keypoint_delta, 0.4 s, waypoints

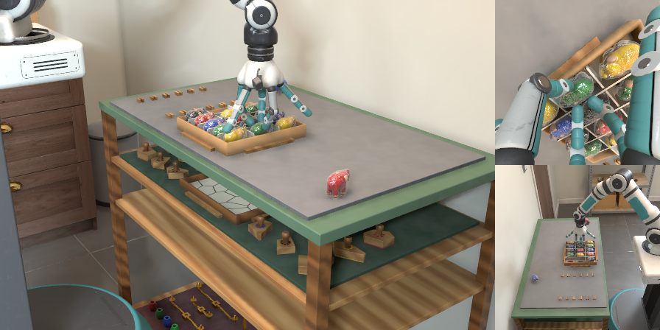R 29 459 1383, 0 100 0, -51 0 86, 29, tips 0 -22 146, 109 -35 133, 13 18 146, -13 18 147, -111 -36 131. Base. Camera 522, 0 38 92, 100 0 0

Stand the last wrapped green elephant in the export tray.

R500500500497500505503500495t500502499i504499496m500498500r501498500l499500499 B500500500
